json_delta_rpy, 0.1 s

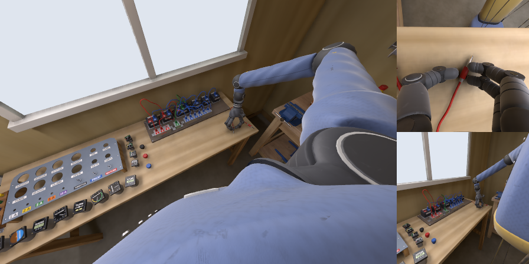R 550 -527 9, -42 19 -89, 9 98 17, 16, tips 0 -20 158, 15 19 160, -15 19 160. Base. Head -24 57. Camera 121 -38 868, 50 -22 -84, -40 -92 0

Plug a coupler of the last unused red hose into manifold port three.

{"arm": {"grip": 0.07, "thumb": {"thumb_x": 0.0, "thumb_y": 2.8, "thumb_z": 0.7}, "index": {"index_x": 0.0, "index_y": -4.0, "index_z": 0.2}, "middle": {"middle_x": 0.0, "middle_y": -4.3, "middle_z": -0.3}}}
